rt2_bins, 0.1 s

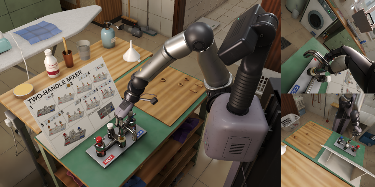R 434 -86 177, -1 0 -100, 67 74 -1, 12, tips 11 26 104, 20 50 105, 4 51 105, -8 36 47. Base. Camera 302 625 1000, 7 -74 -67, -100 -9 -1

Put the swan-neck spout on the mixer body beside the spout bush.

0 128 128 128 128 128 128 255 128 128 128 128 128 128 128 128 128 128 128 128 128 128 128
